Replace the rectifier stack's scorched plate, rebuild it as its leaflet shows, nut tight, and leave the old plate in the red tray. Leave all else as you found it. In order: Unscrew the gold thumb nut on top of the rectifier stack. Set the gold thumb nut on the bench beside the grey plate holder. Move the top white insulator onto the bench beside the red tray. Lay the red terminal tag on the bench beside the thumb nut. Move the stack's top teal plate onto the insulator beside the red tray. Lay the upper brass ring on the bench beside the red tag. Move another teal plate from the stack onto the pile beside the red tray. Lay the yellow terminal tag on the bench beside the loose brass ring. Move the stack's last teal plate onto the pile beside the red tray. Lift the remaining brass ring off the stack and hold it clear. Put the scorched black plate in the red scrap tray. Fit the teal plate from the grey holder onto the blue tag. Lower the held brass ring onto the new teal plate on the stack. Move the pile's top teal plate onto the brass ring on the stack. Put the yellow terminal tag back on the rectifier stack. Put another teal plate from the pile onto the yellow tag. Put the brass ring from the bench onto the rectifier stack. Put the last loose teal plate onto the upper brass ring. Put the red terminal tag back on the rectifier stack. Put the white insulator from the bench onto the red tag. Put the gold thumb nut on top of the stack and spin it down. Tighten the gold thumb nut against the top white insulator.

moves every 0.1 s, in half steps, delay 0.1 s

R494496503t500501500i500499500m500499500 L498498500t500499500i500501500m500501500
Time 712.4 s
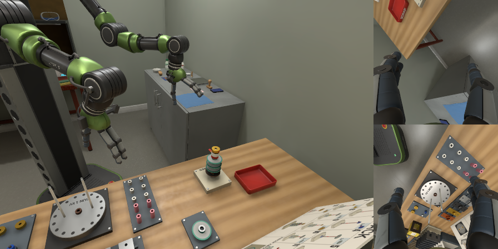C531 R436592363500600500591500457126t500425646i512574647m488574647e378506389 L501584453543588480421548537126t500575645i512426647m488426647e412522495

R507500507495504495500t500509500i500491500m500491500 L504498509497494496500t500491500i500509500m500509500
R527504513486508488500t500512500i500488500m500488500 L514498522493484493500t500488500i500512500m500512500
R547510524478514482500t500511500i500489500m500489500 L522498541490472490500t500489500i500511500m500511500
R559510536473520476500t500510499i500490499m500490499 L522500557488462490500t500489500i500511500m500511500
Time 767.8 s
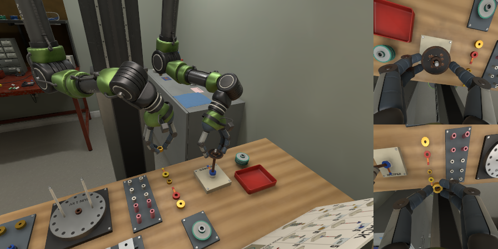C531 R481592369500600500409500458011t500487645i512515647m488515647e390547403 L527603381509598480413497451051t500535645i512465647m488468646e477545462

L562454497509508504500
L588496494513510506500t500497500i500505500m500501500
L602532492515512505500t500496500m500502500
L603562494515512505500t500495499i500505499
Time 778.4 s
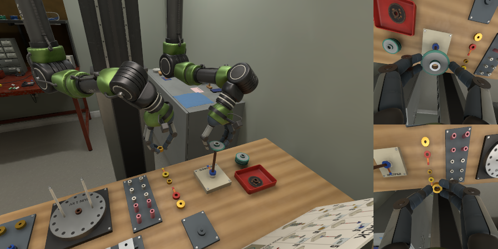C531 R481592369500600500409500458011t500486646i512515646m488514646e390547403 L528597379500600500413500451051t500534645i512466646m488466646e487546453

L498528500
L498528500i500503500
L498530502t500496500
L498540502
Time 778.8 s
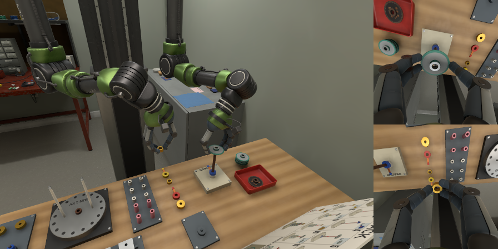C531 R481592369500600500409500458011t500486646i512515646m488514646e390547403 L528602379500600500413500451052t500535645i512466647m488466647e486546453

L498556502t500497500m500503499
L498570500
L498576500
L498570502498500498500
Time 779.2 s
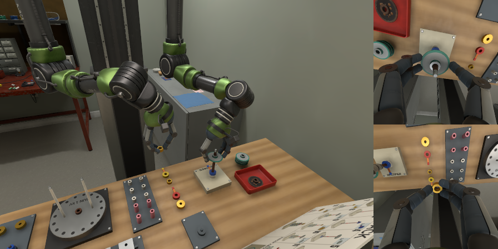C531 R481592369500600500409500458011t500486646i512515646m488514646e390547403 L528611379500600500413500451052t500535646i512466647m488466646e487546453

L498558502495500497500
L497546505484500491500
L495536507475500484500
L495528507468500481500
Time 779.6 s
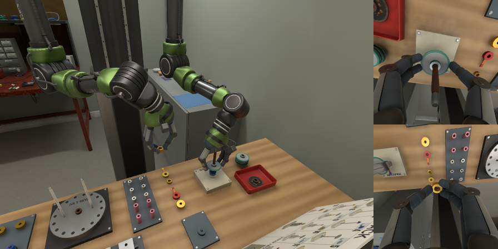C531 R481592369500600500409500458011t500486646i512515646m488514646e390547403 L528621379502600495413500451052t500535646i512466647m488466646e487546453

L495524507468500481500
L497526507477500486500
L497526505
L498520502
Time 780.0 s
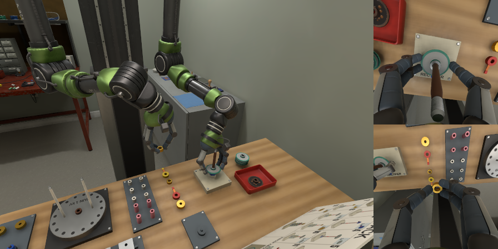C531 R481592369500600500409500458011t500486646i512515646m488514646e390547403 L528625380511597480413500451052t500535646i512466647m488467646e480545459

hold
hold
hold
hold
Lt500498500i500502500m500501500
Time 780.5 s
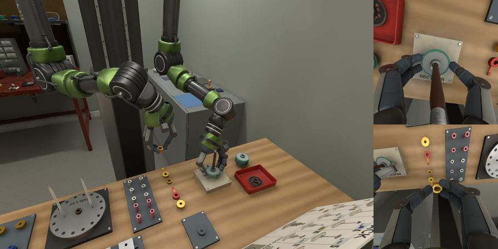C531 R481592369500600500409500458011t500486646i512515646m488514646e390547403 L528627380512597479413500451052t500535646i512466647m488467646e480545460

Lt500501500i500501500m500500501
L498498502t500502500i500498500m500498500
L498494502t500503500i500497500m500497500
L498480500t500504500i500495500m500496500
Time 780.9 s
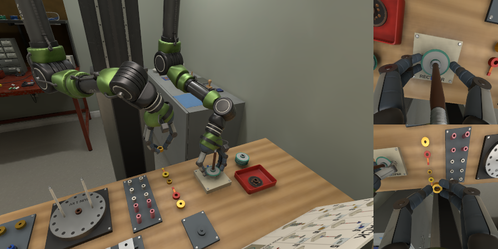C531 R481592369500600500409500458011t500486646i512515646m488514646e390547403 L528627380512597479413500451054t500537646i512465647m488466646e480545460

L500460500t500504500i500495500m500495500
L498428500
L498398502t500502500
L498376502
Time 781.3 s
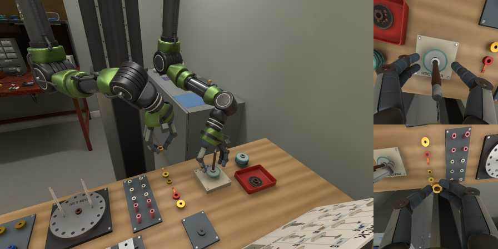C531 R481592369500600500409500458011t500486646i512515646m488514646e390547403 L528620380512597479413500451063t500540646i512460647m488461646e479545461

R500498502 L501368504
R511500504 L508380509502498502500
R530502509 L522402518505494503500
R560504516 L549442534509488506500
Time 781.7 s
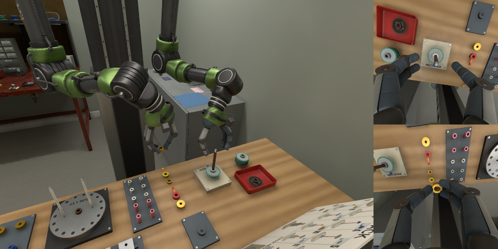C531 R482592369500600500409500458011t500486646i512515646m488514646e390547403 L528599380512597479413500450064t500541646i512460647m488461646e477544463

R589504522 L572480548512484508500
R611506527 L588520557514482510500
R623506531 L595552562516480511500
R628506532 L595572562516480511500
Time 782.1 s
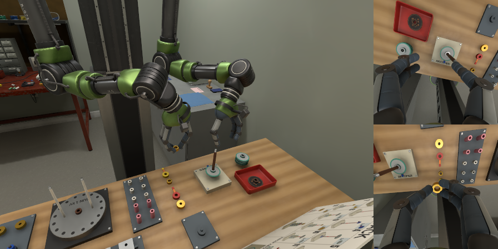C531 R496593372500600500409500458011t500486646i512515646m488514646e399546399 L540597388509599486418500443064t500541646i512460647m488461646e479545458

R628506534 L593582563516480511500
R624504532 L589584563514482510500
R616504532 L584580560514482510500
R592502526 L568566549512486508500
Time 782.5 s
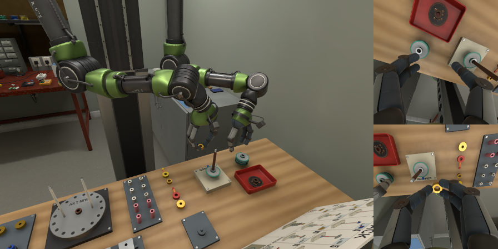C531 R517595377499600500409500458011t500486646i512515646m488514646e416542395 L555610398503600495425499434064t500541646i512460647m488461646e488546450

R566502518 L549548536509488504500
R537500512 L526526522
L510512510
hold
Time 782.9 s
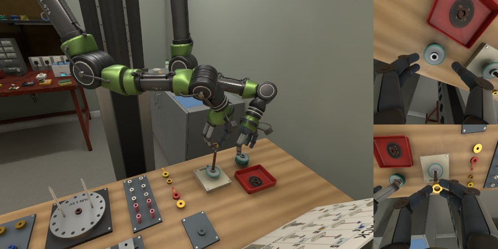C531 R528596380500600500409500458011t500486646i512515646m488514646e428538394 L563618404500600500429500430064t500541646i512460647m488461646e496546447

Rt500510496 L498498502500500500500
R498498500 L498498500
hold
hold
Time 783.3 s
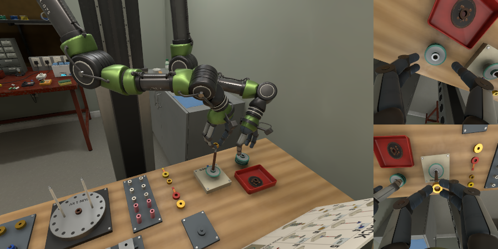C531 R528595380500600500409500458011t500486646i512515646m488515646e428538394 L564618404500600500429500430064t500541646i512460647m488461646e497546446

hold
L496498501
hold
hold
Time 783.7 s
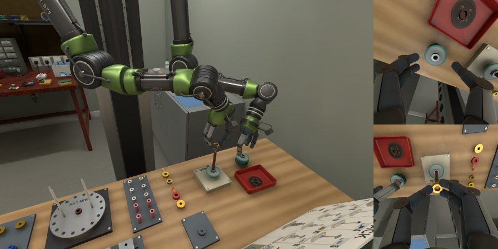C531 R529595380500600500409500458011t500486646i512515646m488515646e428538394 L564619404500600500429500430064t500541646i512460647m488461646e497546446

L496498501
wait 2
R498508502
R500518502
R500524502
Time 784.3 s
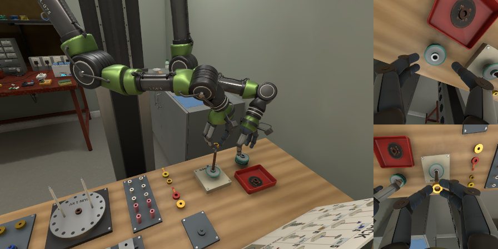C531 R529596380500600500409500458011t500486646i512515646m488515646e428538394 L564619404500600500429500430064t500541646i512460647m488461646e497546446

R500528502
R498534500
R496542501 L498500500
R496558501 L498508500
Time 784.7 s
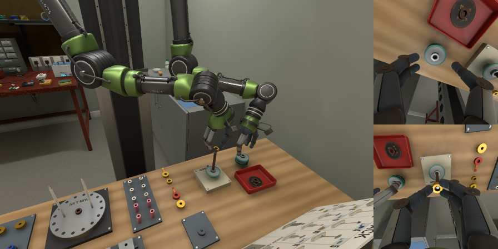C531 R529600380500600500409500458011t500486646i512515646m488515646e429537393 L563619404500600500429500430064t500541646i512460647m488461646e497546446

R496574501 L498518502
R496586501 L498536502
R496588501 L498548502
R498574500 L498548502
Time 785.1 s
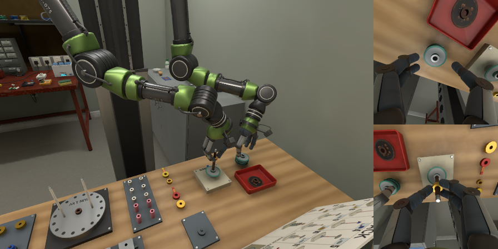C531 R529612380500600500409500458011t500486646i512515646m488515647e431537393 L564621404500600500429500430064t500541646i512460647m488461646e497546446

R498556500 L498540500
R496534501
L496510501
hold
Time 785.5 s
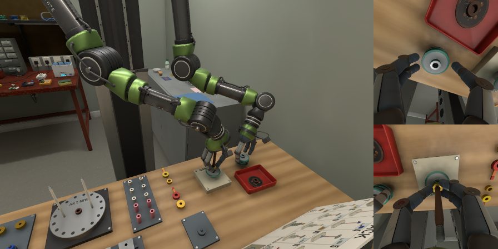C531 R529622380500600500409500458011t500486646i512515646m488515647e435535392 L564628404500600500429500430064t500541646i512460647m488461646e499546445

hold
hold
hold
R498498502t500504499i500496499m500496499 L498498500500498500500t500495500i500505500m500505500
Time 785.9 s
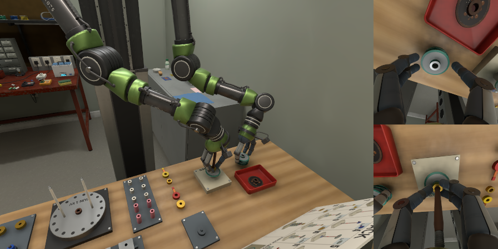C531 R529623380500600500409500458011t500486646i512515646m488515646e435534392 L563629404500600500429500430064t500541646i512460647m488461646e499546445

Rt500499500i500500501m500499500 L498498500500496500500
R498496502t500498500i500502500m500502500 L498498500500498500500t500495500i500505500
R498492500t500497500i500503500m500503500 L498498500500502500500t500495500i500505500m500505500
R498478500t500497500i500504500m500504500 Lt500495500i500505500m500505500
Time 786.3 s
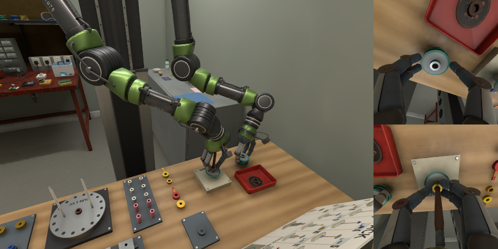C531 R529623380500600500409500458015t500484646i512517647m488516647e435535392 L563629404500600500430500429055t500536646i512464647m488465646e499546445

R498458500t500491500i500508500m500508500 L498496500t500498500i500505500
R496426501t500490500i500508500m500508500 L498482502i500501500m500501500
R496394501i500506500 L496464501t500495499i500503499m500503500
R496376501 L485438495500502500500t500493499i500503499
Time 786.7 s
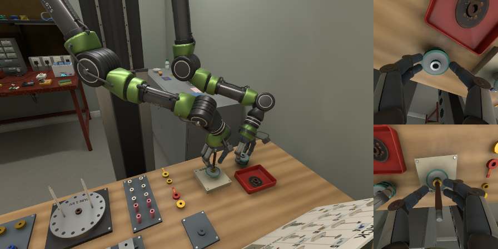C531 R529615380500600500409500458031t500476646i512524647m488523647e432536393 L564628404500600500429500430052t500536646i512467647m488466647e499546445

R490376502 L473416485500504498500i500504499m500504499
R468402504 L454402470500510500500i500505499m500505499
R440436505 L438396458500512500500t500494499
R410480508 L426394452500516500500
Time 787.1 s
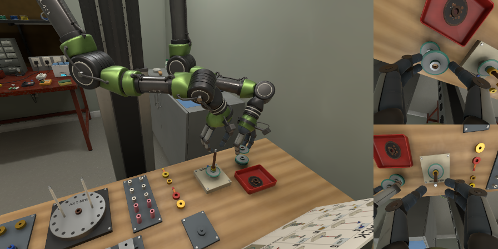C531 R527597380501600500409501458035t500473646i512525647m488525647e427538394 L559615401500600500427500432051t500534646i512467647m488466647e494546447

R390520510 L420396449500516500500
R382556509 L411408445500518500500
R384580509 L403426438500520500500
R390594510 L398458433498520502500
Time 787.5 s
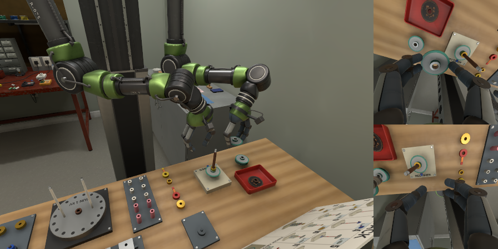C531 R510600381500600500409500458035t500473646i512525647m488525647e412544397 L546599392501600500421501439051t500534646i512467647m488466647e488546450

R392598509 L398484433498522502500
R394600509 L415500444498518502500
R398594510 L436506459500514502500
R416578509 L461504477
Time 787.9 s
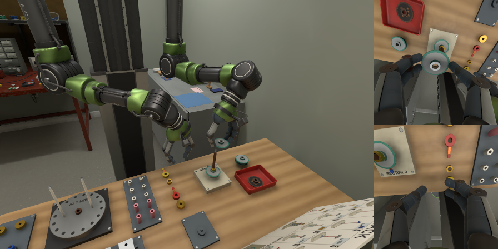C531 R493616383500600500409500458035t500473646i512525647m488525647e397546401 L531596382500600500414500448051t500534646i512467647m488466647e487546453

R436558507
R462534505 L491500497498500500500
hold
hold
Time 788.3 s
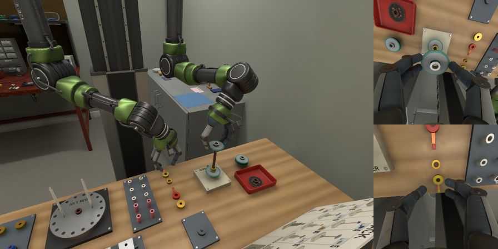C531 R483626384500600500409500458035t500473646i512525647m488525647e388547404 L528596379500600500413500450051t500534646i512467647m488466647e487546453

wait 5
L498498502
hold
hold
L500508502
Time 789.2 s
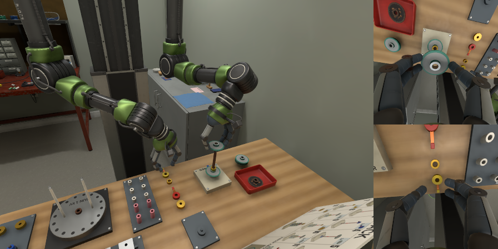C531 R483626384500600500409500458035t500473646i512525647m488525647e388547404 L528596379500600500413500450051t500534646i512467647m488466647e486546453

L500518502
L500526502
L498528502
L498530500
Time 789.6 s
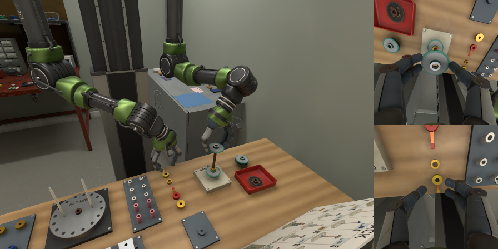C531 R483626384500600500409500458035t500473646i512525647m488525647e388547404 L528599379500600500413500450051t500534646i512467647m488466647e486546453

R498500500 L498534500
R498508500 L498550500
R496520499 L498566502
R496538499 L498578502
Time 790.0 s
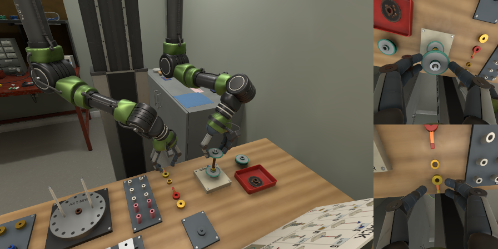C531 R482627384500600500409500458035t500473646i512525647m488525647e388547404 L528606379500600500413500450051t500534646i512467647m488466647e487546453

R496550499 L498582502
R498550500 L498572502
R498540500 L498554502
R498524502 L498532502
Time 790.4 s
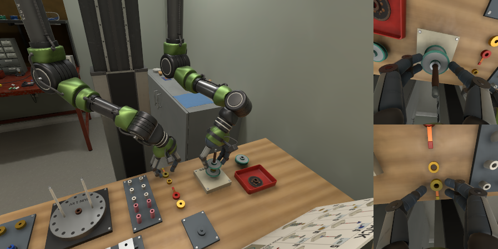C531 R482634383500600500409500458035t500473646i512525647m488525647e390547403 L528619379500600500413500450051t500534646i512467647m488466647e488546452

hold
hold
hold
hold
R498500500500498500500t500506500i500494500m500495500 Lt500497500i500502500m500503500
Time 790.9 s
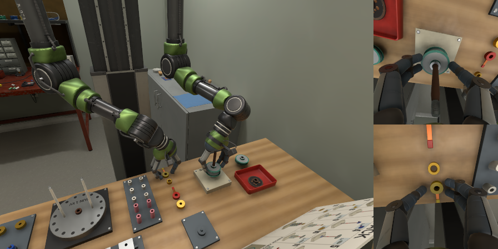C531 R482636383500600500409500458035t500473646i512526647m488525647e391547403 L528622379500600500413500450051t500534646i512467647m488466647e488546452

L498498500t500501500i500501500m500501500
Rm500495500 L498496500t500502500i500498500m500498500
R498500502500502500500t500506500i500494500m500495500 L498492500t500503500i500497500m500497500
Rt500506500i500494500m500495500 L498480502t500503500i500495500m500495500
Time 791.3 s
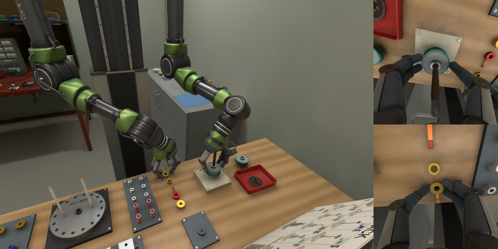C531 R482636383500600500410500457025t500478646i512520647m488521647e391547403 L528621379500600500413500450054t500536646i512466647m488465647e488546452

Rt500506500i500494500m500495500 L498462502t500505500i500495500m500495500
R496500501t500501500i500499500m500494500 L498432502
R496498501t500505498i500497499m500497499 L498404500m500498500
R496486501t500507497i500495498m500496498 L498386502
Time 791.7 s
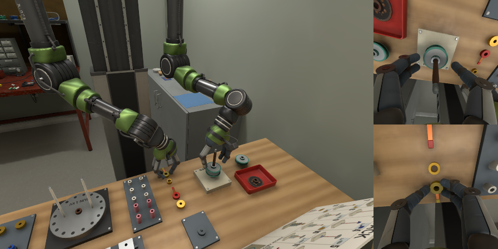C531 R482636383501600500409501458020t500480647i512517647m488517647e391547403 L528614379500600500413500450063t500541646i512461647m488460647e487546452

R500468500t500508497m500497498 L501384504
R510440500t500508497i500494498m500495498 L517404515500496500500
R524416500t500507498m500494498 L536432528500492500500
R544400498t500506498i500495498m500495498 L561472546502488500500
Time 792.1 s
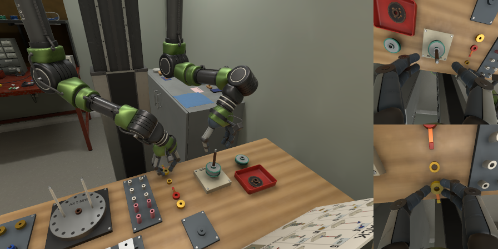C531 R483630383500600500409500458018t500482645i512517647m488518647e390547403 L529597380500600499414500449064t500541646i512461647m488460647e486546453

R562392497t500505499m500495499 L579506557502484500500
R574390495 L589542563502482500500
R581392496 L589568563500480500500
R581392496i500496499 L584582562500482500500
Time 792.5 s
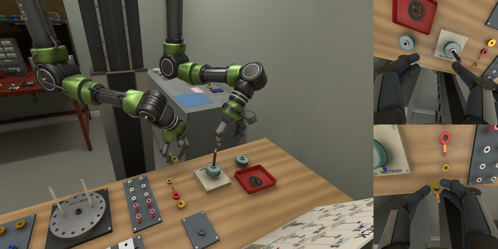C531 R493613383500600500409500458019t500481646i512517647m488518647e394546402 L542599389500600500419500442064t500541646i512461647m488460647e487546451

R582396495 L582586560500482498500
R591408496 L578586559502482498500
R603428494 L573584556502484498500
R612460492 L559568546502486498500
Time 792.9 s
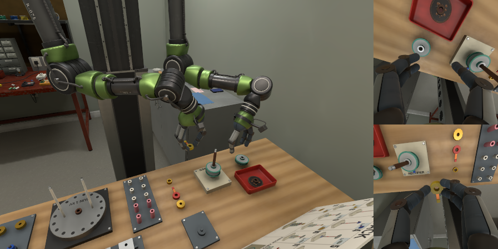C531 R507597381500600500409500458019t500481646i512517647m488518647e406545398 L556613398499600500425499434064t500541646i512461647m488460647e491547448

R614488492 L545550533
R594504493 L524528520500494498500
R568506496t500506498i500495498m500495498
R536504499t500507498
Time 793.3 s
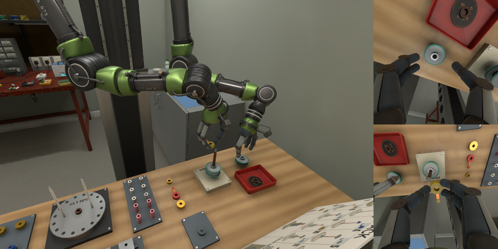C531 R525595380500600500409500458019t500481646i512517647m488518647e424540394 L563621404500600500429500430064t500541646i512461647m488460647e497546446

Rm500494498 L496498503
R502500502
hold
hold
